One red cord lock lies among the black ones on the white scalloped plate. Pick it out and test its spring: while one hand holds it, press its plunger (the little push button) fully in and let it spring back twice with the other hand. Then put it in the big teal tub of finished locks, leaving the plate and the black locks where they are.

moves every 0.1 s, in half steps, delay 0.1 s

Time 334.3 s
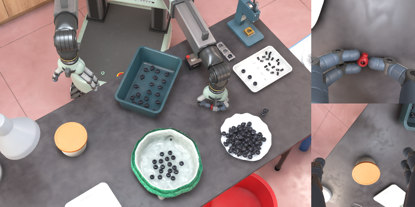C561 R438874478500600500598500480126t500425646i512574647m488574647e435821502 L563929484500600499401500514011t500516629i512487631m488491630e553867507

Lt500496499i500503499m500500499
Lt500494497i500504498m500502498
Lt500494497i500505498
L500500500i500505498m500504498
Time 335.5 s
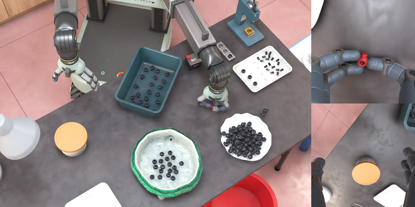C561 R438874478500600500598500479126t500425646i512574647m488574647e435821502 L563929484500600499401500514005t500513628i512488630m488494629e553867507

R538508502502538488500 L490422508495506503500t500485491i500518490m500508496
R544510503503544486500 L476408518490516508500i500521487m500503500
R546510503505546487500 L464406529483526515500i500521488m500506498
R546508503505546485500 L454414538478532518500t500486491i500521487m500506497
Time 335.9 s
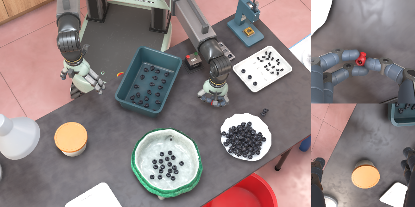C561 R444876479506600501591495460126t500425646i512574647m488574647e437822502 L562918485498600497401499517000t500510628i512486632m488501626e553858509

R546508503507544485500 L449420541474534517500
R546508503509544485500 L447426540472536517500
R546508505511544486500 L445428540471536515500
R546506505511544486500 L447430540471536513500
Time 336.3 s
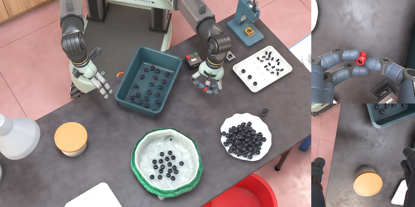C561 R453878479515599502577489437126t500425646i512574647m488574647e440824502 L553904491486598484407493537000t500510628i512487632m488502626e551847523

R546504507511544486500 L447432542471536513500
R544504507513544486500 L447434542469536510500
R544504507515544487500 L445436542467534510500t500486491i500522485
R544502507515544487500 L444438544468534508500
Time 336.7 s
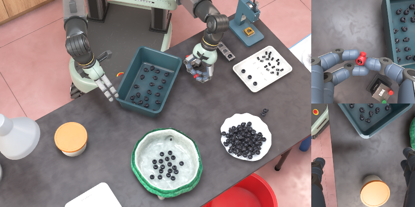C561 R461879480524597503556489418126t500425646i512574647m488574647e443826502 L544892498475592472418495557000t500510628i512487632m488502626e548841537

R546502507516544489500 L447440542468532506500
R545502509516544489500 L454448536473528503500
R545502509519542487500 L466460528479522502500
R541502508519542487500 L480476517487514502500
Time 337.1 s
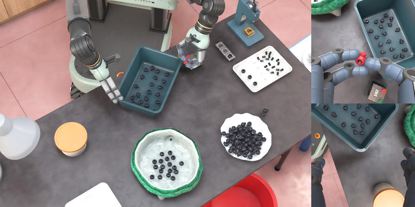C561 R469880481531595505532495405126t500425646i512574647m488574647e446828502 L534882505465585460430505572000t500510628i512487632m488502626e544837550

R541500508521542488500 L490488508t500486493
R543498509523542488500
R543498511523540488500
R541498510524540491500
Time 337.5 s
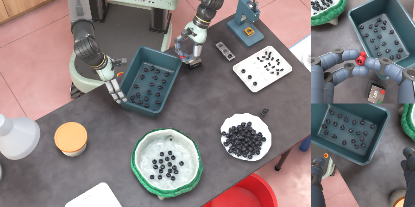C561 R477880483540591508507505400126t500425646i512574647m488574647e448830502 L532879507462582458435508575000t500510629i512487632m488502626e543836553

R541498510524540491500
R541498510526540491500
R541498510526538491500
R538496512526538491500
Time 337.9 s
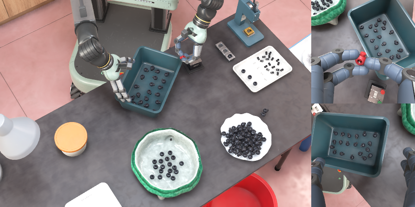C561 R486880485548587511481522404126t500425646i512574647m488574647e451832502 L532879507462582458435508575000t500510629i512487632m488502626e543836553

R538494512528538491500 Lt500487492i500522484
R538494512530538492500
R538494512530536492500
R538494512530536492500
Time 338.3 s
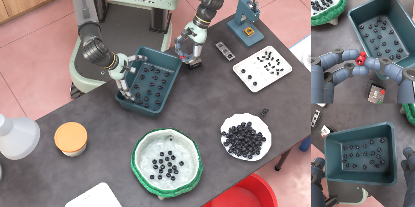C561 R492879487554583513464537414126t500425646i512574647m488574647e453833502 L532879507462582458435508575000t500510629i512487632m488502626e543836553

R536494513530534494500
R536494513532534494500
R540496514532534494500
R553508521530530494500
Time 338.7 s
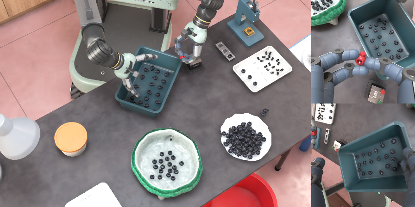C561 R499878489560578516450553432126t500425646i512574647m488574647e456835503 L532879507462582458435508575000t500510629i512487632m488502626e543836553

R568520528525524495500 Lt500487493i500523483
R568528528517514497500
R557528523
R536520515
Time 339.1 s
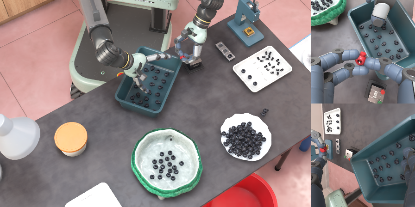C561 R509881493565574518442564449126t500425646i512574647m488574647e462840505 L532879507462582458435508575000t500510629i512487632m488502626e543836553

hold
hold
hold
hold
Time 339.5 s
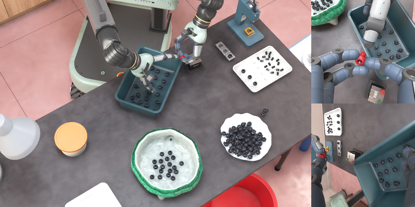C561 R514884495565574519442564450126t500425646i512574647m488574647e466842507 L532879507462582458435508575000t500510629i512487632m488502626e543836553

hold
hold
R498496500
Lt500488494i500523482
R498496500
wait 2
R498498500 L514512501504496501500
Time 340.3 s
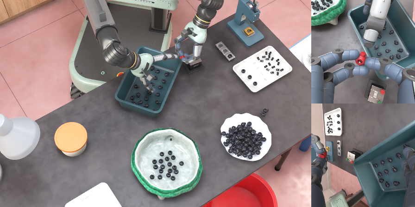C561 R514883495565574519442564450126t500425646i512574647m488574647e466842507 L532879507462582458435508575000t500510629i512487632m488502626e543836553

L529526498508492500500
L544540486516484499500
L546548474525476497500
L546552464529470496500
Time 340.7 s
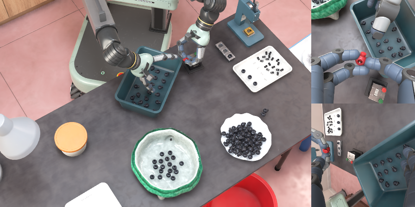C561 R514883494565574519442564450126t500425646i512574647m488574647e466842507 L536883506463584460432505573000t500510629i512487632m488503626e546838551

L542554462532468494500
L542554462530468492500
L542556462530468492500
L542556462529468489500
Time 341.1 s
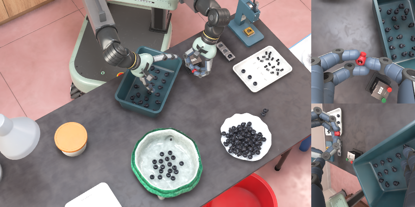C561 R514883494565574519442564450126t500425646i512574647m488574647e466842507 L544892500472591470420495559000t500511629i512487631m488503626e549842539

L541558459529468489500
L540558461527466487500
L540558461525466485500
L540560461524468482500
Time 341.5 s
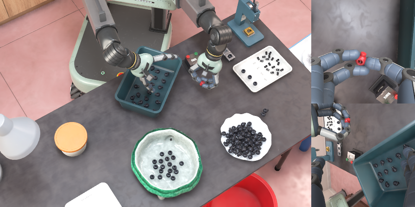C561 R514883494565574519442564450126t500425646i512574647m488574647e466842507 L552903493482597482409491542000t500511629i512487631m488503626e551847526

L540562461524468482500
L538570465522470482500
L531578467520472483500
L521574478513480488500i500523481
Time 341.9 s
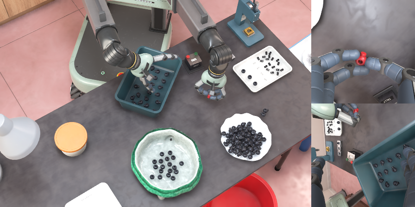C561 R514883494565574519442564450126t500425646i512574647m488574647e466842507 L559914487494600495403495522000t500511629i512487631m488503626e552855513

L511562488
L503546496501496496500
L500532500
L498518502
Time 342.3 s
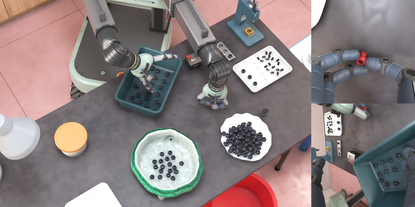C561 R514883494565574519442564450126t500425646i512574647m488574647e466842507 L562926484500600500401500513000t500511629i512487631m488503626e553864507

Lt500491496i500518489m500503497
Lt500497499i500507496m500501499
Lt500501500i500499500m500499500
Lt500503500i500497500m500496500
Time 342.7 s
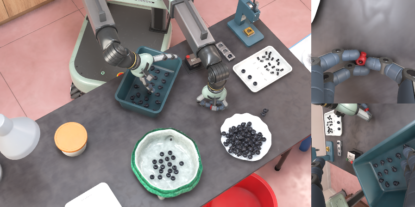C561 R514883494565574519442564450126t500425646i512574647m488574647e466842507 L562928484500600500401500513000t500511630i512487631m488503626e552866507

Lt500505500i500496500m500494501
Lt500510501i500492499m500483502
L500498500t500508500i500491499m500480503
L500498500t500505501i500492499m500479503
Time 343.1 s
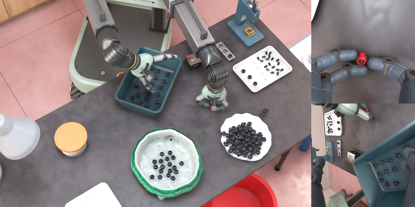C561 R514883494565574519442564450126t500425646i512574647m488574647e466842507 L562929484500600500401500513010t500516630i512482631m488497627e552866507

Li500498500m500490503
Lt500501500i500504500m500497502
Li500505500
L500500498t500500499
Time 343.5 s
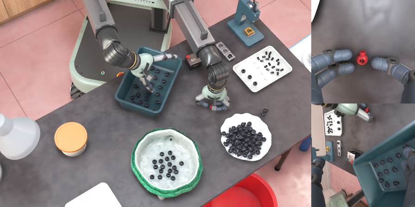C561 R514883494565574519442564450126t500425646i512574647m488574647e466842507 L562928484500600500401500513026t500521630i512477631m488479630e552866507

L503500496t500499500i500502500m500501500
L503500496
L502500498t500496499i500502499m500503499
Lt500494497i500505498m500505498
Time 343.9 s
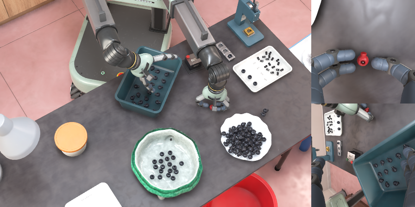C561 R514883494565574519442564450126t500425646i512574647m488574647e466842507 L563929484500600500401500513023t500521629i512480630m488481630e553867507

Lt500494497m500505498
Lt500496499m500503499
Lt500504503i500497502m500496502
hold
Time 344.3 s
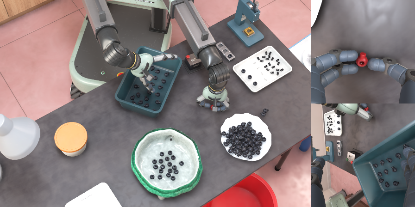C561 R514883494565574519442564450126t500425646i512574647m488574647e466842507 L563929484500600500401500513013t500515627i512485629m488486629e553867507

Lt500505502
L500496500t500504501i500497501
L500494500m500498501
L500494498500490500500
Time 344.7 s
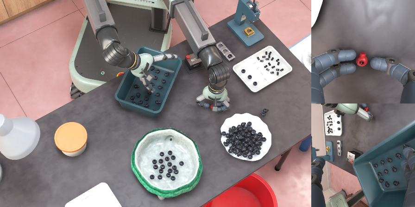C561 R514883494565574519442564450126t500425646i512574647m488574647e466842507 L563929484500600500401500513021t500520629i512481631m488482630e553867507

L500496498500480500500i500500501
L501496496500472500500t500499500i500501500
L503498496500470500500m500501500
L502498498500478500500
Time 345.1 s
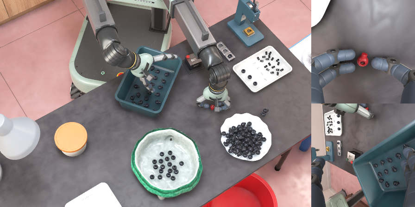C561 R514883494565574519442564450126t500425646i512574647m488574647e466842507 L563928483500600500400500502023t500521630i512481631m488480631e553866506

L500500500
hold
hold
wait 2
L500498502m500499500
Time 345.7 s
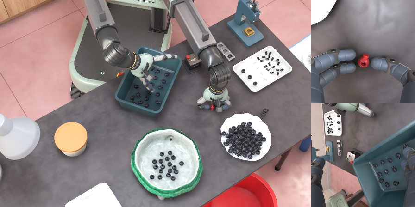C561 R514883494565574519442564450126t500425646i512574647m488574647e466842507 L564929483500600500400500494022t500520630i512481631m488481631e553866506

hold
Lt500495500i500505500m500505500
hold
Li500505500m500505500
Lt500497500i500505500m500505500
Lt500497500i500505500m500505500
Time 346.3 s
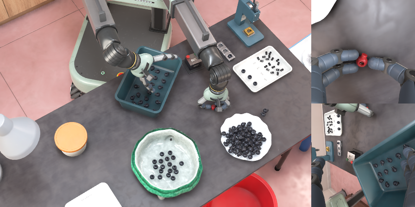C561 R514883494565574519442564450126t500425646i512574647m488574647e466842507 L564929483500600500400500494012t500515630i512486631m488486631e553866506

Lt500497500i500505500m500505500
Lt500501499i500501499m500501499
Lt500499498i500502498m500501498
Lt500496497i500503498m500503498
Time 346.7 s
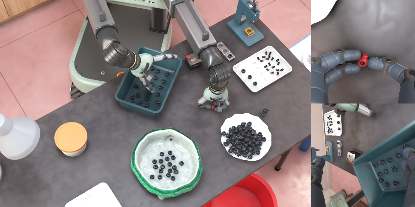C561 R514883494565574519442564450126t500425646i512574647m488574647e466842507 L564928483500600500400500494010t500515630i512488631m488489631e553866506

Lt500494497i500504498m500504498
hold
Lt500495498i500505498m500504499
hold
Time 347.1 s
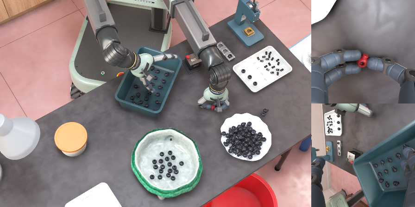C561 R514883494565574519442564450126t500425646i512574647m488574647e466842507 L564929483500600500400500494007t500514629i512489630m488490630e553866506

hold
L498496500t500491495i500508496m500507496
L498494500t500486491i500512493m500511493
L498492500t500486491i500512493
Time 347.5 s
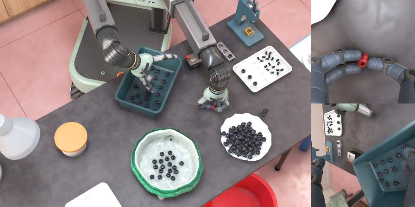C561 R514883494565574519442564450126t500425646i512574647m488574647e466842507 L564929483500600500400500494006t500513629i512490630m488491630e553866506

L500490500t500486491i500513493m500511494
hold
hold
L498496502
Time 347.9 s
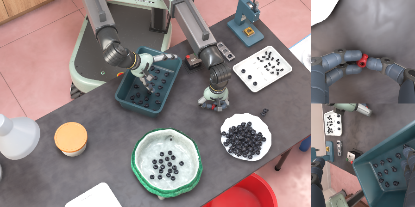C561 R514883494565574519442564450126t500425646i512574647m488574647e466842507 L564927483500600500400500494004t500512629i512490630m488491629e553866506

hold
hold
L500476500
L498452502500502502500
L487424512495508505500
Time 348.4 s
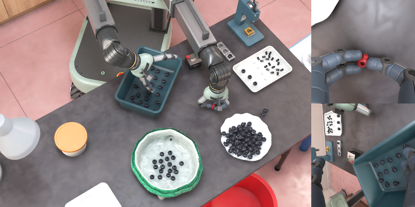C561 R514883494565574519442564450126t500425646i512574647m488574647e466842507 L564926483500600500400500495005t500512629i512490630m488491630e553865506

L477412524490516510500
L466412536483526515500
L461420541478532516500
L457430544474534517500
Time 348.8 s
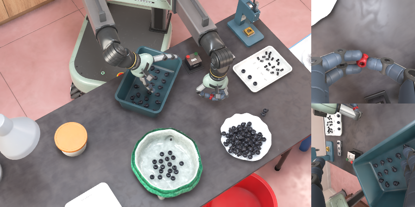C561 R514883494565574519442564450126t500425646i512574647m488574647e466842506 L560912487493600493400494505005t500512629i512490630m488491630e553854512

L453434544475534515500
L452436546473534515500
L452436546473534513500
L453438544471534511500
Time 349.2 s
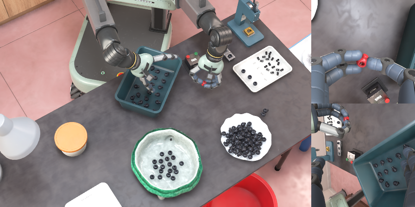C561 R514883494565574519442564450126t500425646i512574647m488574647e466842506 L551900494482596480404488527005t500512629i512490630m488491630e551846526

L453438544470534508500
L453440544468534508500
L450440545468534506500
L449442543468532506500
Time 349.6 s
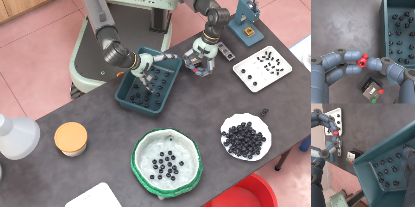C561 R514883494565574519442564450126t500425646i512574647m488574647e466842506 L543890502472590468413490548005t500512629i512490630m488491630e549841541

L447446539471530504500
L451452523479522502500
L454462507487514502500
L468474498
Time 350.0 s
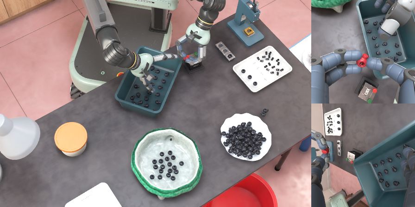C561 R514883494565574519442564450126t500425646i512574647m488574647e466842506 L534881507465584459422497562005t500512629i512490630m488491630e545837552

hold
hold
hold
R507504505
R515512509
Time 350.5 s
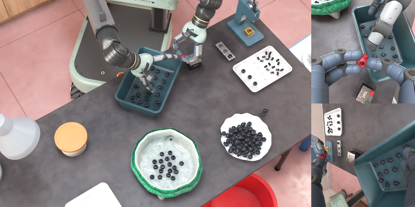C561 R514883494565574519442564450126t500425646i512574647m488574647e466842507 L531879507463583458423498564005t500512629i512490630m488491630e542836553

R522516511
R524516511
R526516511
R526516511
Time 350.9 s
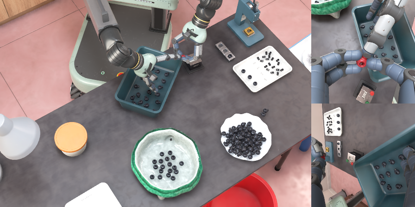C561 R517886496565574519442564450126t500425645i512574647m488574647e468844508 L532879507463583458423498564004t500512628i512490630m488491630e542836553

R522512511
hold
Rt500502501
hold
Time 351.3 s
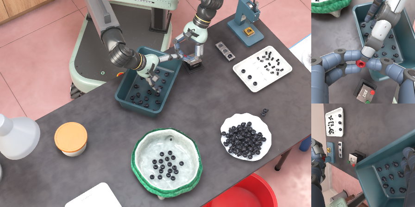C561 R519887497567572519443566451126t500424645i512574647m488574647e470846508 L533879507463583458423498563004t500512628i512490630m488490630e543836553

Rt500502501
R507506505 Lt500487492i500513492m500512493
R500500502
R488494498t500503501
R481486494
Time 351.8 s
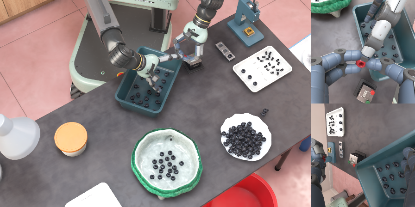C561 R519887497567572520443566451126t500424645i512574647m488574647e469846508 L532879507463583458423497563004t500512628i512490630m488490630e543836553

R475484491t500502501
R481488494
hold
Rt500499500
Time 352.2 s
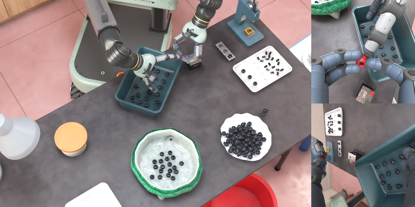C561 R516885495566573519442565451126t500426646i512574647m488574647e467844507 L531879507463583458423498564004t500512628i512490630m488491630e542836553

hold
R498496500
hold
hold
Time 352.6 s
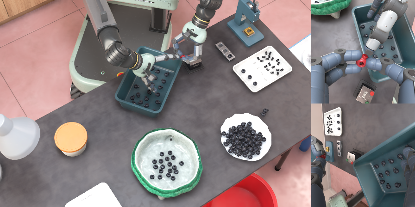C561 R515885495565574519442564450126t500425646i512574647m488574647e467843507 L531879507463583458423498564004t500512628i512490630m488491630e542836553

R507504504
R519512506
R529518510
R528518512
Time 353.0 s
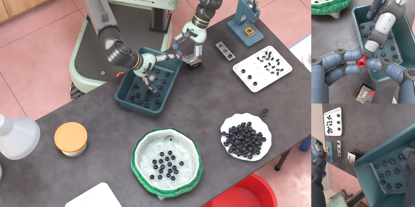C561 R516885496565574519442564450126t500425646i512574647m488574647e468844508 L532879507463583458423498564004t500512628i512490630m488491630e542836553

R524514511
Rt500501500
Lt500488493i500514492m500513493
hold
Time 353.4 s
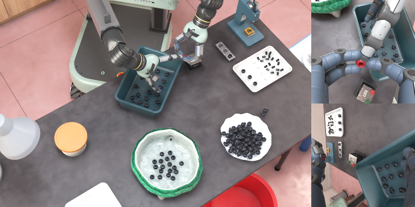C561 R519887496567572519443566451126t500424645i512574647m488574647e470846508 L533879507463583458423498563004t500511628i512490630m488490630e543836553

hold
R494496499t500502501
R477486493
R454470483t500502501
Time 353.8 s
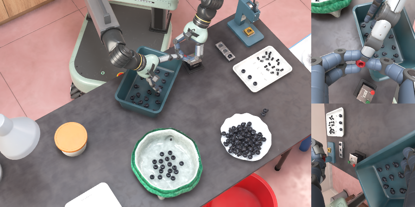C561 R519887496567572520443566451126t500424645i512574647m488574647e469846508 L532879507463583458423497563004t500511628i512490630m488490630e543836553

R436460475495500505500
R428462471487492504500 L498498500
R432472474479482504500t500499500 L498500500
R443488480473472505500 L492504498500508498500
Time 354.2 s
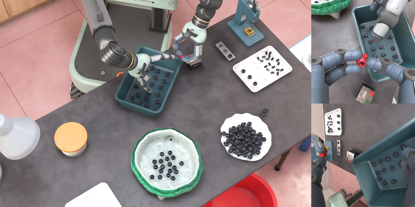C561 R510881493565574518442563448126t500426646i512574647m488574647e463840505 L531879507463583458423498564004t500512629i512490630m488491630e542836553

R452496484468468506500 L482508496499516494500
R458500486468468506500 L473514495498528489500
R460500486468468506500 L463520493498538487500
R460500488470466506500 L459524492498544487500
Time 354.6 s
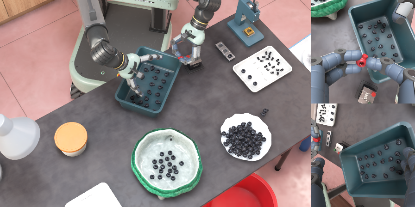C561 R501880490560578516451551429126t500425646i512574647m488574647e458837504 L529880506463584461428500569004t500512629i512490630m488491630e541836551

R460500488470464506500 L457526491498546489500
R458500488472464509500 L456526493496546489500
R458500488472466509500 L454526495496546489500
R458498488474464509500 L456526495496546489500
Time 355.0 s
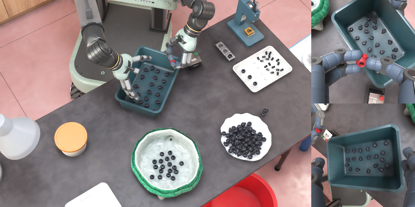C561 R494881487554583513466535413126t500425646i512574647m488574647e455835503 L522885505459586470449506586004t500512629i512490630m488491630e537839545

R458498488474464507500 L456524497496546491500
R457498489476464507500 L456524497496546491500
R459498490476464507500 L456524497496546491500
R463498493480470508500 L455524499495546493500
